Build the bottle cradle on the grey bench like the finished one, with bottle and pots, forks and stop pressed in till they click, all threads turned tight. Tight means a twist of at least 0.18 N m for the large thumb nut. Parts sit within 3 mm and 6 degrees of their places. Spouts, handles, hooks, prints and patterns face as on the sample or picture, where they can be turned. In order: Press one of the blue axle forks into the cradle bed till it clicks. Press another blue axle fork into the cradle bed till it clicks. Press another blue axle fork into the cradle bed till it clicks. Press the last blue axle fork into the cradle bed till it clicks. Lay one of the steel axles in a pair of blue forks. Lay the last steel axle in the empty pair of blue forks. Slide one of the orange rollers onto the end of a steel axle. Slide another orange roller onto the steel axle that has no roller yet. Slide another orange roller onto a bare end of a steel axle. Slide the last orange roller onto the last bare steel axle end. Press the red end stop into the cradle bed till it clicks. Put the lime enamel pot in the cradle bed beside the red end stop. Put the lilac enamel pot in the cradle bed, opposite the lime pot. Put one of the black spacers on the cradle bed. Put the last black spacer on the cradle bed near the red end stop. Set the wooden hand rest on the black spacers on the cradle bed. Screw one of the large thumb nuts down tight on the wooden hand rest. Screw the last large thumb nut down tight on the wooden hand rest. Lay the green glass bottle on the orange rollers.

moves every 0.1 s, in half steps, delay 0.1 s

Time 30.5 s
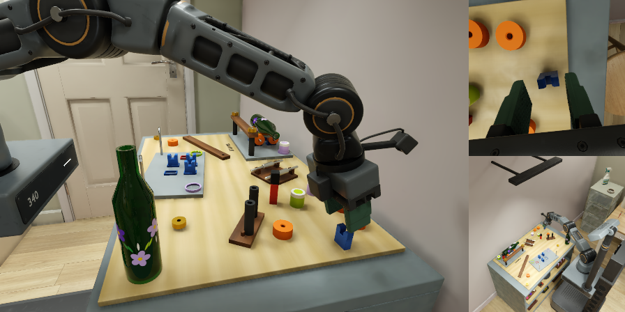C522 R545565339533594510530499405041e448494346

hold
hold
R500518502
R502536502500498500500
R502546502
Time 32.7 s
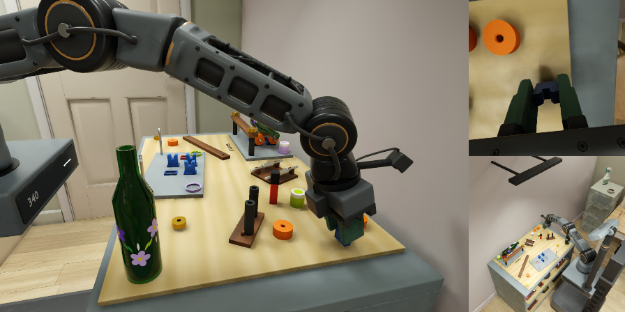C522 R545571339534594509528499404026e449497347

R442440533502536502500
R426444542502538502500
R416452545500540502500
R413458547500540502500
R411466549500540502500
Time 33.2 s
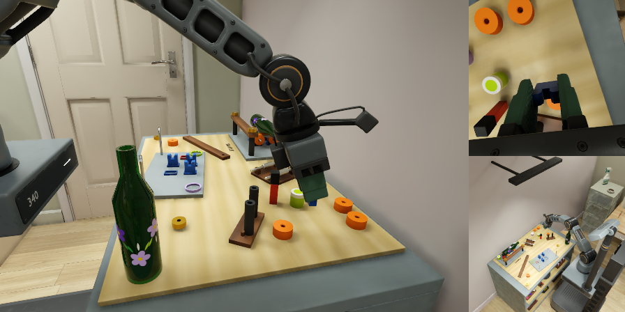C522 R530557348535594499496500400026e438471353

R411470549500538502500
R409476551500540504500
R409480551500540502500
R411486551500540502500
R413490551500540502500
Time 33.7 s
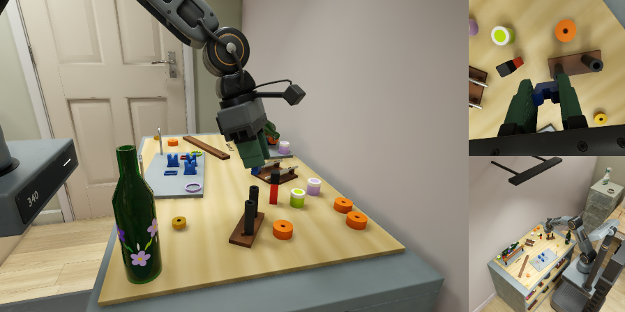C522 R506550362532594488462501408026e422454362

R417496551500540502500
R417500553500540502500
R421506553500540502500
R423510550500540502500
R427514550498540502500
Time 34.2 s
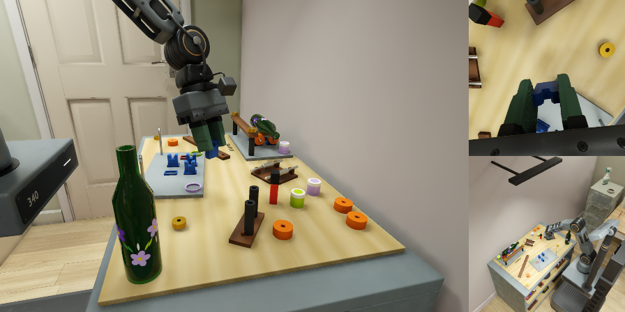C522 R484549375525594478432501427026e411447368

R431520552498540500500
R435526554500540500500
R437532552500540500500
R447538549500540502500
R453546549500540500500
